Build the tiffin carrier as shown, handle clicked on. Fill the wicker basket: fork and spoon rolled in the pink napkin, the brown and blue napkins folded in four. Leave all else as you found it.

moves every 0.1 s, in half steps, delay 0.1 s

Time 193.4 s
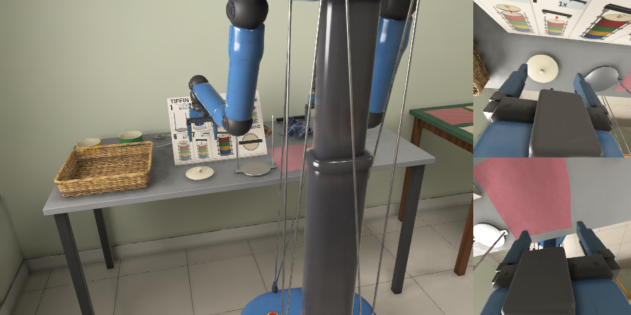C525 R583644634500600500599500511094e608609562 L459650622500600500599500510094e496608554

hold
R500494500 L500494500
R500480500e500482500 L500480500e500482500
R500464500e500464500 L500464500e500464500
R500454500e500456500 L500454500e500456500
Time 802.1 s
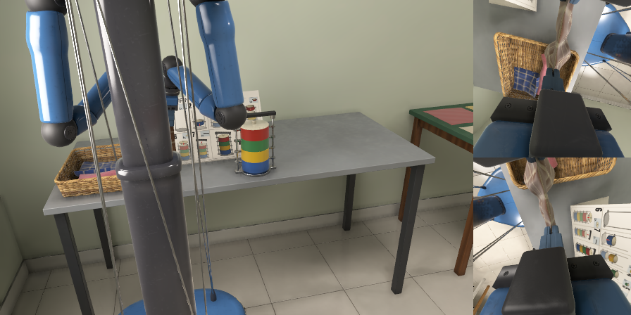C525 R431624598484598515482483597004e492595535 L401624593504598518517517403002e365596516

hold
R478498503 L476498503
R453496507500500498500 L451496507
R435494514 L435496516502500500500
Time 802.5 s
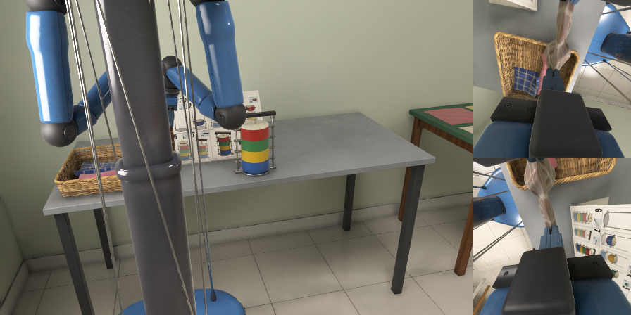C525 R430624598484598515482483597004e491596537 L400624593504598518517517403002e365596515

R423494521502500498500 L424496523
R418494533 L420494533502500502500
R421492541502502498500 L423494541502500502500
R431492552502502498500 L433494552504500500500
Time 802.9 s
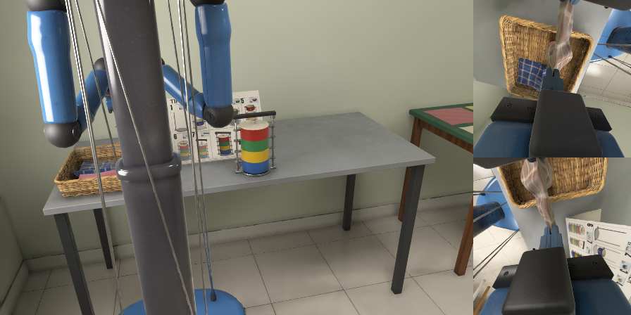C525 R413623603485598516482482597004e480597548 L383623598505598519517518403002e370596513

R438492560504502498500 L440494560
R444492571504502498500 L446492571504502502500
R447492579504502498500 L451492581504502500500
R455494587504502496500 L457494588504502500500
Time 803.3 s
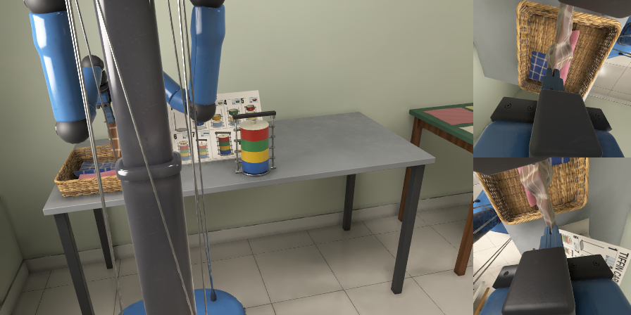C525 R401622613487598518484480597004e465596560 L371622609505598521517520403002e373597526

R460496590506502496500 L462496592504502500500
R470496592 L472498592504500500500
R478496591504500498500 L482498591504500500500
R482498595504500498500 L486498595504500500500
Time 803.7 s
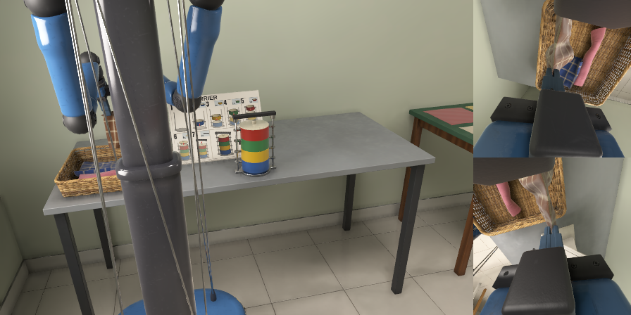C525 R391621635490597521485478596004e453591572 L361621631506597523515522404002e370596545

R484500599504500498500 L486500599504500498500
R484504601504500498500 L486502601504500500500
R484508599506502498500 L486508597506500500500
R487514581508502496500 L489514581508500500500
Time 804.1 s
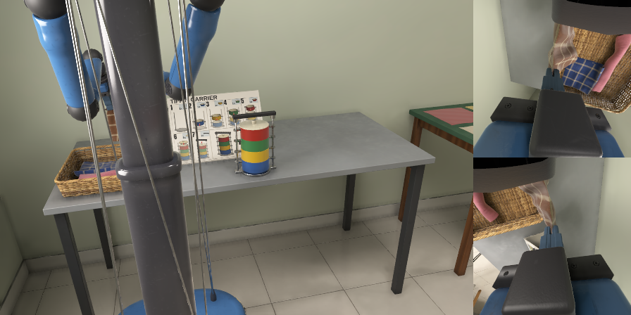C525 R387621657492597523485476596004e444582586 L358621652506597525515524404002e367591563

R490520558510502495500 L490520558510500503500
R494528532512500497500 L496528530512498503500
R497532510512500501500 L500534508510498501500
R500524498 L502522498506500500500
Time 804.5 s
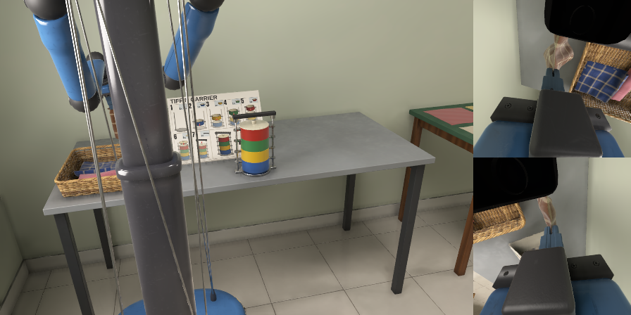C525 R385626671495596529485470594004e440576593 L356626666505595531515530406002e366588571

L502506498
hold
L500502500
hold
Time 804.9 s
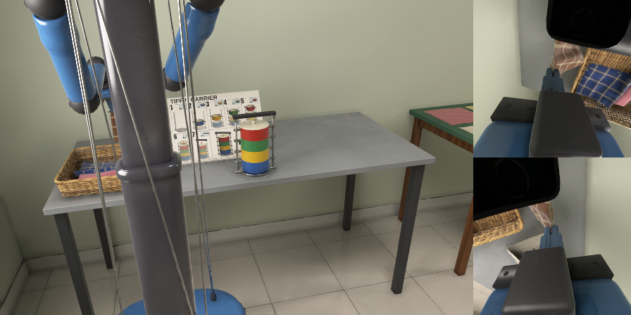C525 R385629670494595532485467593004e441577592 L356629666505594534515533407002e366588569

hold
hold
hold
hold
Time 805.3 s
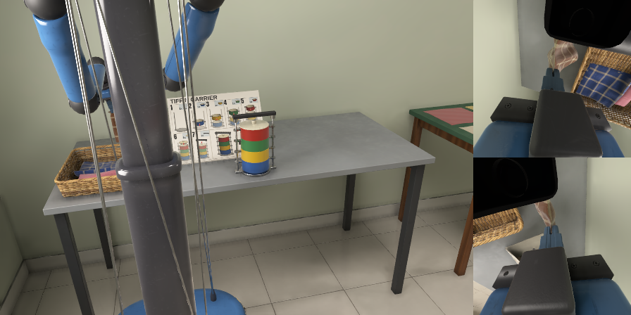C525 R385629671495595532485468593004e441577592 L356629666505594533515532407002e366588569

hold
hold
hold
hold
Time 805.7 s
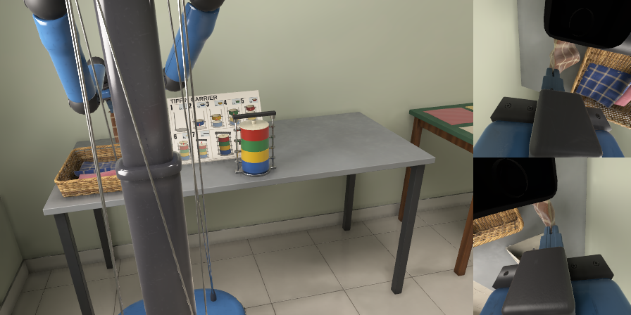C525 R385629671495595532485468593004e441577592 L356629666505594533515532407002e366588569

hold
hold
hold
hold
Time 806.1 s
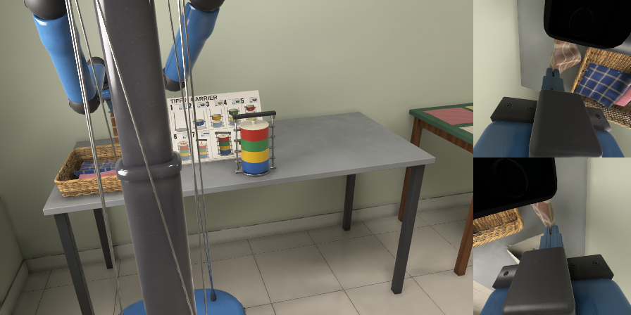C525 R385629671495595532485468593004e441577592 L356629666505594533515532407002e366588569

hold
hold
hold
hold
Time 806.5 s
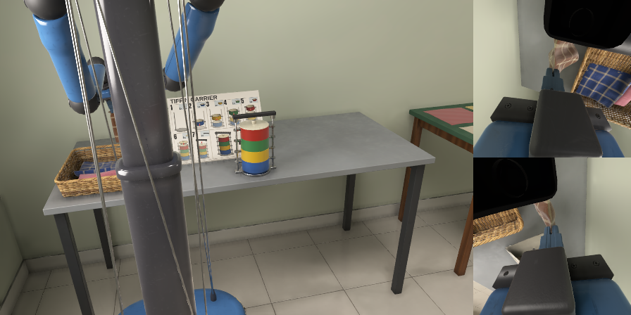C525 R385629671495595532485468593004e441577592 L356629666505594533515532407002e366588569

hold
hold
R500508502502500498500 L498510502502500500500
R498520502504500498500 L498522504506500500500
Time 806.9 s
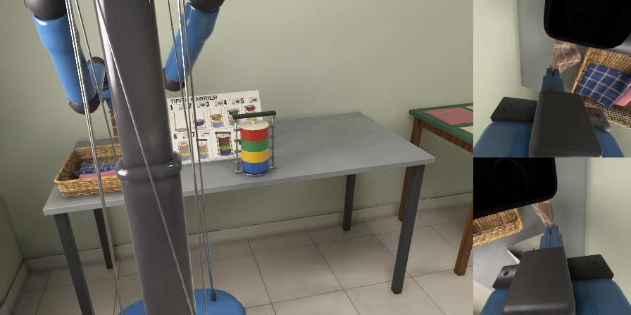C525 R385629671495595532485468593004e441577592 L356629666505594533515532407002e366588569

R498528496506498500500 L498528498508500500500
R501530488508498502500 L501530490508500502500
R506530474508500502500 L503530476506500502500
R506530462508500500500 L506530462506500500500
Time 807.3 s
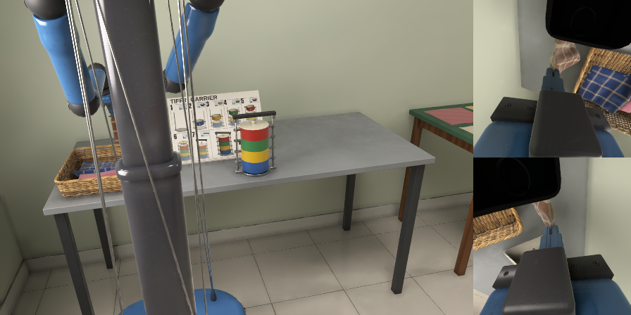C525 R384635670494593536485464592004e442579590 L356635666505593538515537408002e366590565

R509532452506500500500 L509532452506500500500
R509534448504500500500 L509536446506500500500
R509540444 L510540442
R510546442 L510546442
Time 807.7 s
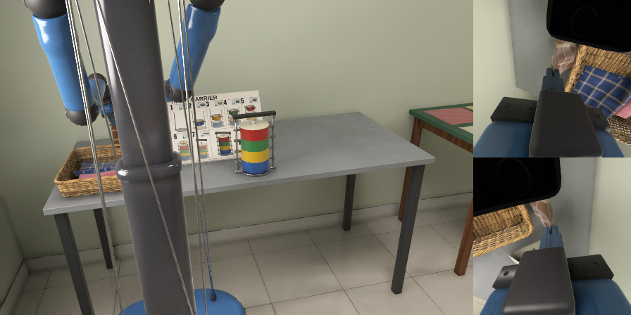C525 R386642660494592540485460590004e446586581 L357642656504591542514541410002e368594553

R510552442 L510550442
R510554442 L510554442
R510554440498500500500 L510552442498500500500
R510552440496500500500 L510550440496500500500
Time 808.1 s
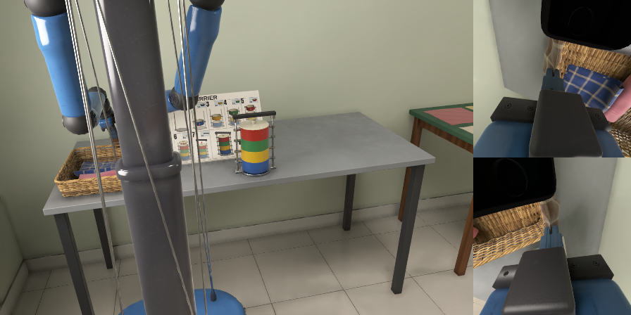C525 R388653648494591540485460590004e452590572 L359653643504591542514541410002e371597540

R510548440496500500500 L510548440496500500500
R510544442496500500500 L508546442496500500500
R510540442494500500500 L508542442494500500500
R512538443 L510538442
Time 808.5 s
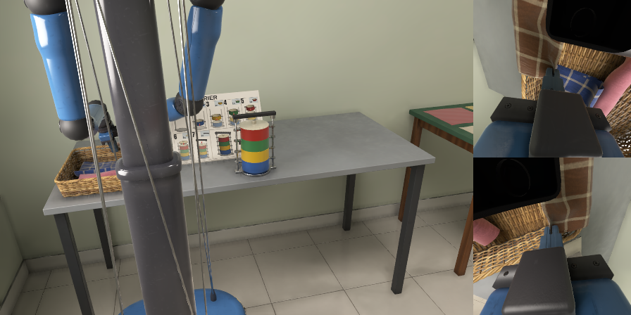C525 R390663636494592538485462591004e456593566 L361663632504592540514539409002e372597530

R509532446496500500500 L509532446496500500500
R509526448496500500500 L509526448496500500500
R507518454496500500500 L507518454
R506512460 L506512460498500500500
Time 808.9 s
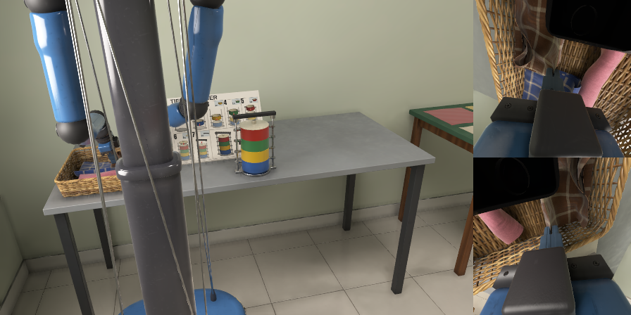C525 R392670624495594535485465592004e460595561 L363671620505593537514536408002e374597521

R506506470 L504506470
R503504480 L503504480
L503502490
R500500498
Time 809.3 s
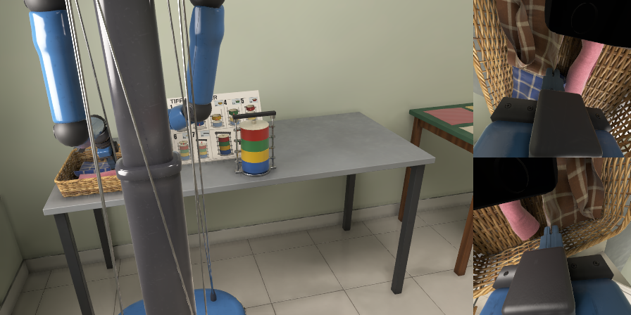C525 R393673616495594534485466593004e463596558 L364673612505593535514534407002e375596515

hold
hold
hold
hold
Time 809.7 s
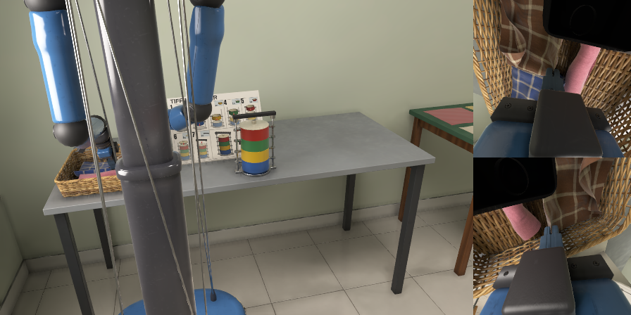C525 R393673616495594534485466593004e463596558 L364673611505593535514534407002e375596515

hold
hold
hold
R500504498502500500500 L500504498502500500500
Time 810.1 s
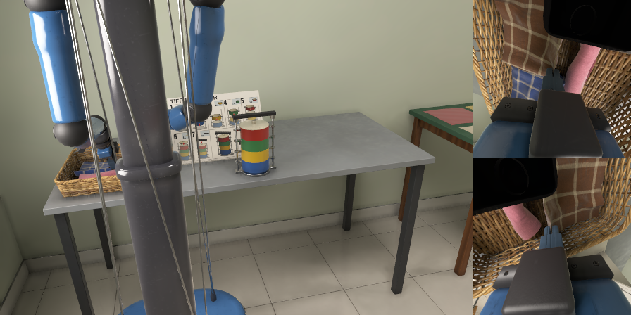C525 R393673616495594534485466593004e463596558 L364673611505593535514534407002e375596515

R500510496504500500510 L500508496504500500510
R500508498504500500509 L500508496
R502502500502500500517 L500504500502500500518
R500498502 L500500504
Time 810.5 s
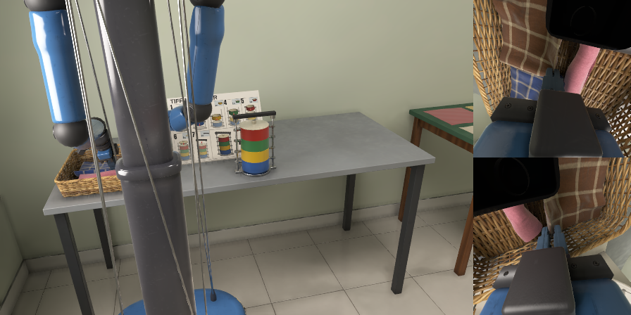C525 R393674615495593536485464592014e463596558 L364675611505593537514536408004e375596514

R500496504498500500509 L500494504500500500511
R500484498 L500484498498500500500
R500472492496500500500 L503474490496500500500
R503458484494498500500 L503458484494500500500
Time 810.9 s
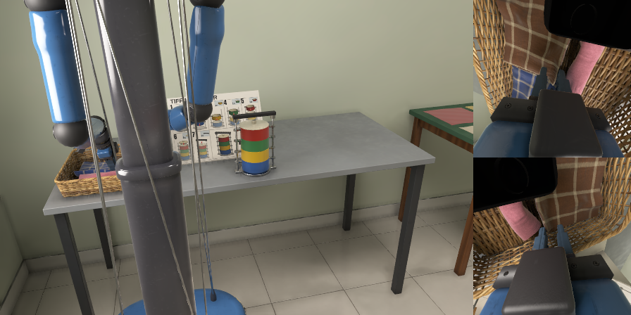C525 R393672615495594535485465593023e464596558 L364672611505593536514536408022e375596514

R503444480492498502500 L503444480490500497500
R503434478488500503500 L503434478488498497500
R503430478486500501500 L503428476488498497500
R503430478486498501500 L503430478486500499500
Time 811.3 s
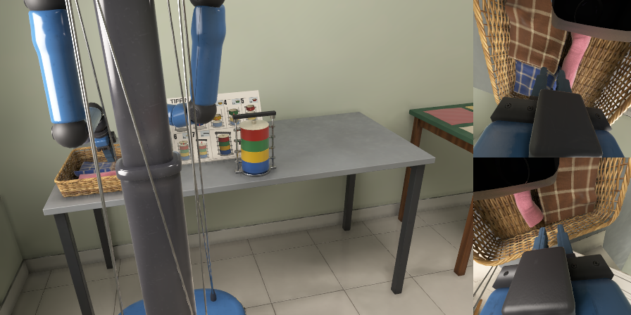C525 R394659611493596527485472595023e467596556 L365660607506595530516529405022e376595511

R503434478486498501500 L503434480486500499500
R503448484490500501500 L503446484490500497500
R503462488494500500500 L503462488494502498500
R502480492 L500482492
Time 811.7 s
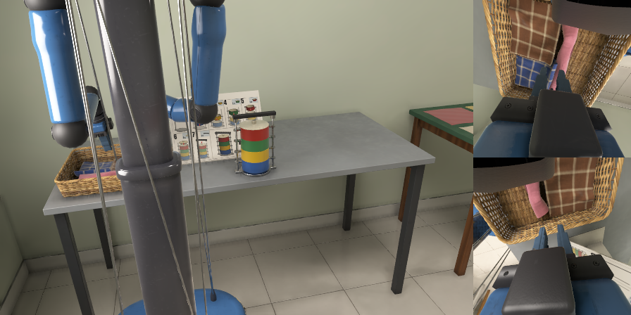C525 R395646607492598519484480597023e468597555 L366646602507597522516521403022e376595511

L500494498498500500500
hold
hold
R482500501498500500500 L484500499
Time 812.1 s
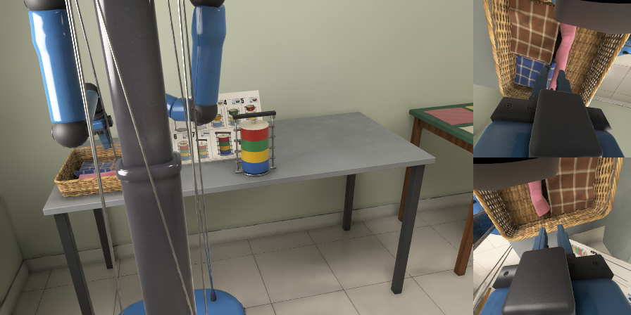C525 R395645606492598518484480597023e468597555 L366645602507598521515519403022e376595511

R462500500496500502500 L464500498498500500500
R446500499496500504500 L448502499496500502500
R436502498494500504500 L440502500494500502500
R428504498492500504500 L432504500492498502500
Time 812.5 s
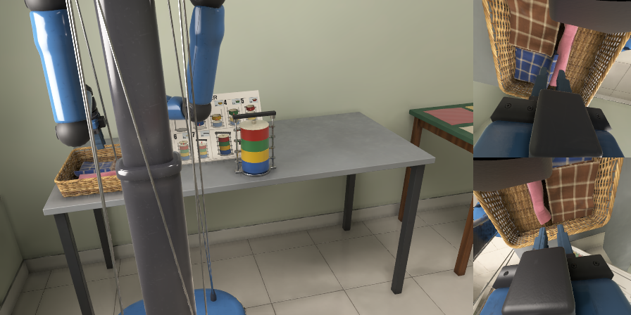C525 R386645606491598516484483597023e463596558 L358645602507598519515517403022e377596514

R424506497492500504500 L426506499492498502500
R420512497492498506500 L424512497492500504500
R416518497490498507500 L424518497490500503500
R424528497490500507500 L428528498490500503500
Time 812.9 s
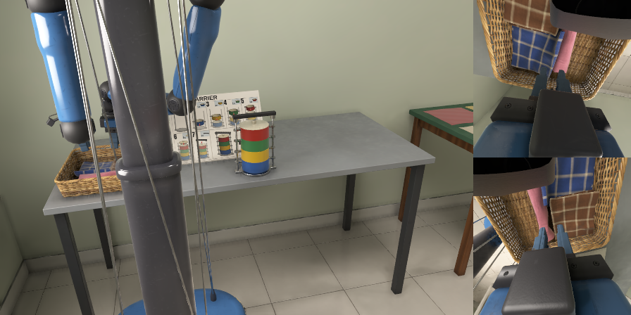C525 R371647606488599510484488598023e449591564 L344647601506599513516512402022e376597523

R434538498490500505500 L438538498490500503500
R458546497492500504500 L460546500492500502500
R482548501494500502500 L482550503494500502500
R496548502 L496548502
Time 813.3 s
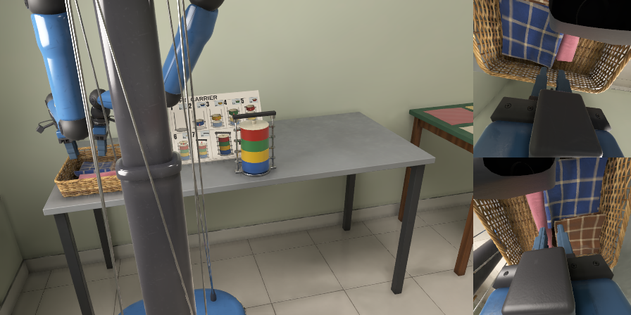C525 R357655605485599503484495599023e437585569 L330655601505600506516505401022e372597531

R500542502 L500540500
R502524500 L500524500
hold
R500500498
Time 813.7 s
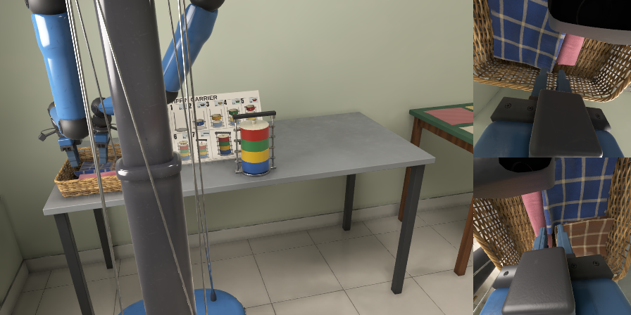C525 R357663606485599501484496599023e434583571 L330664602504600505516504401022e371597532

hold
R500502500
R500508500 L500508500
R498516500 L498516500
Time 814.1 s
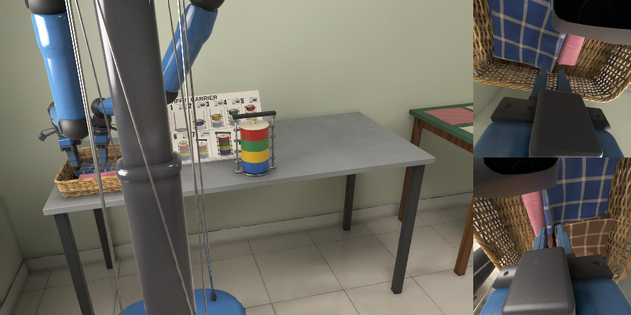C525 R357664606485599501484496599023e434583571 L330664602504600505516504401022e371597532

R498524498 L496524500
R498526498 L496526502
R498524498 L498526500
R500522500 L500522500
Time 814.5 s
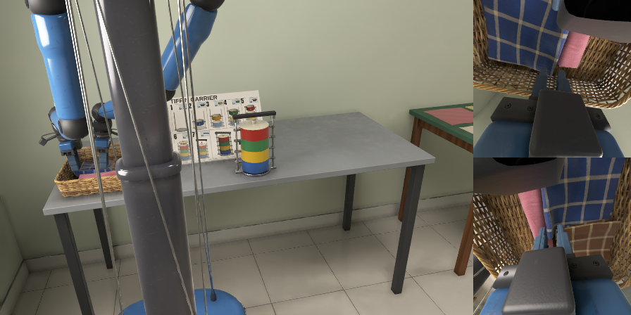C525 R356669605485599501484496599023e432582572 L329669602504600505516504401022e370597533

R502518500 L500518500
R500514500 L500514500
R500510500 L500508500
L500504500
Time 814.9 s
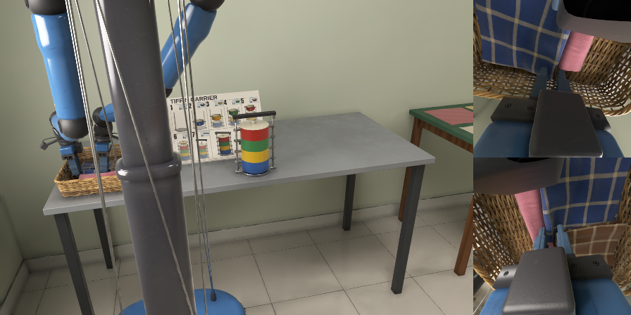C525 R356673605485599501484496599023e430580573 L329673602504600505516504401022e370597534

R500502500 L500502500
hold
hold
hold
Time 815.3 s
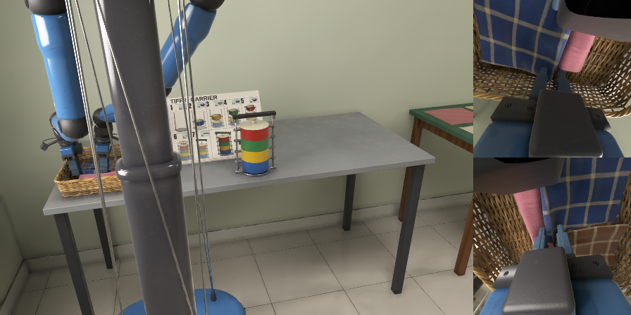C525 R356674605485599501484496599023e429579573 L329674602504600505516504401022e370597534

R500502498 L498504500
R500506498 L496508502
R500508498 L498510502
R502510498 L500510500
R500508500 L500510500
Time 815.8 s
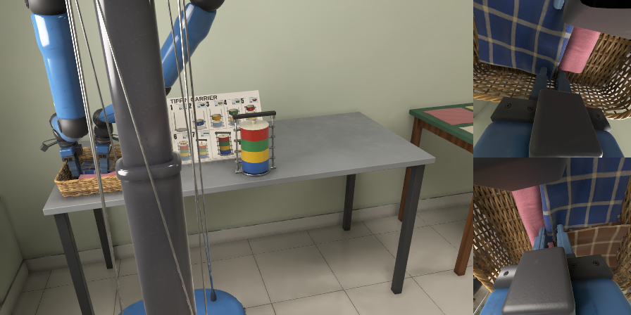C525 R356675605485599501484496599022e428578574 L328675602504600505516504401022e369597535

R500504500 L500508500
hold
L500500500
hold
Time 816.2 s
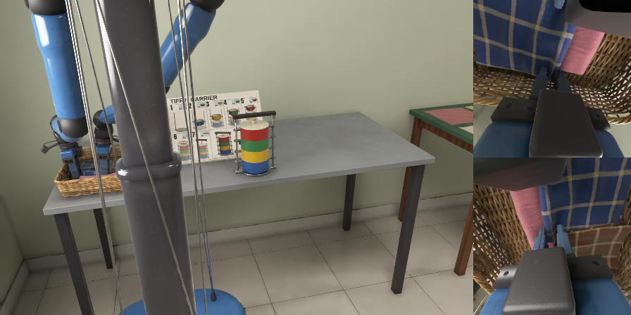C525 R356676605484599501484496599022e428578574 L328677602504600505516504401022e369597535

R500502500500500500497 L500500500500500500497
hold
R502502498500500500493 L500500500500500500493
R502502496
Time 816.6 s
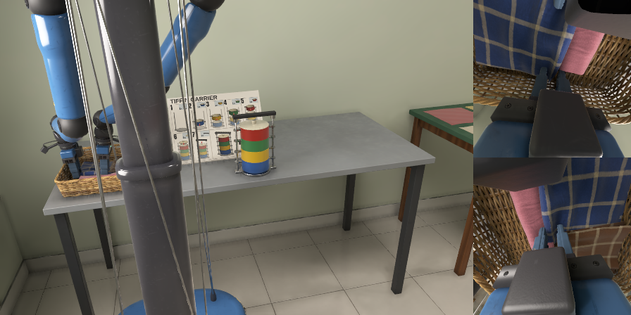C525 R356676605484599501484496599022e427578574 L328677602504600505516504401022e369597535

R502502496500500500497 L500498500500500500491
R502502496
R502502496500500500497 L500500500500500500497
R502502496
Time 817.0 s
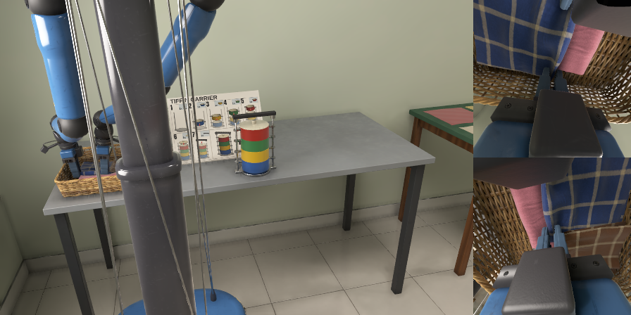C525 R356676605484599501484496599012e428578574 L328677602504600505516504401013e369597535

R502502496500500500497 L500500500500500500497
R502502496
R500502496500500500497
hold
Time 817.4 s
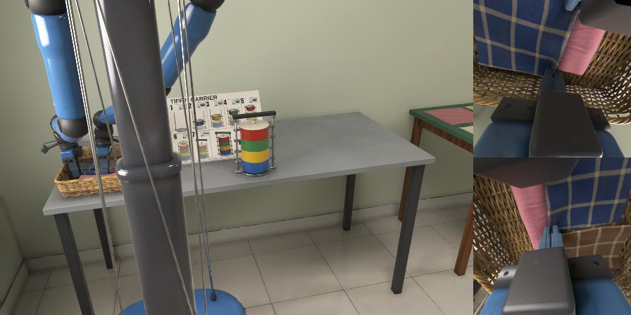C525 R356676604484599501484496599005e429579573 L328677602504600505516504401005e369597535

R502502496500500500504
R502502498500500500495
R502502498
hold
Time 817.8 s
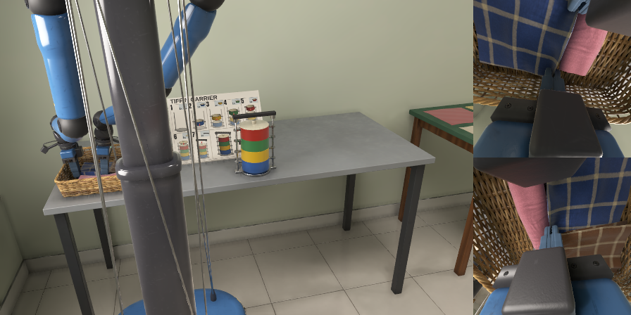C525 R357676603484599502484496599003e429579573 L328677602504600505516504401005e369597535

hold
hold
hold
hold
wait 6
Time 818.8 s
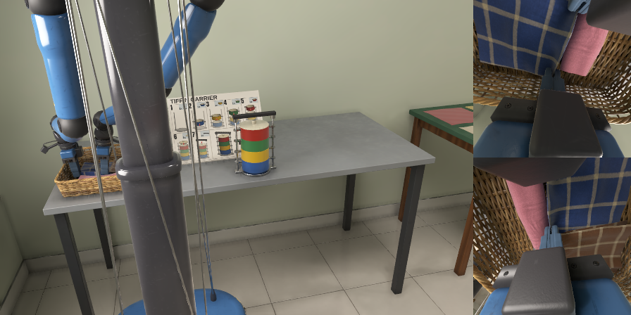C525 R357676603484599502484496599002e429579573 L328677602504600505516504401005e369597535

hold
hold
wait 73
R500496500 L500494500
R498490502 L500488500
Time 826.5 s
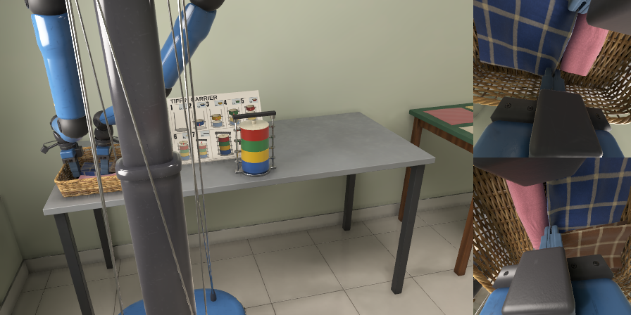C525 R357676603484599501484496599002e429579573 L328677602504600505516504401005e369597535

R496484504 L498482500
R494478508 L496478500
R493474510 L496472502
R491472511 L496472506
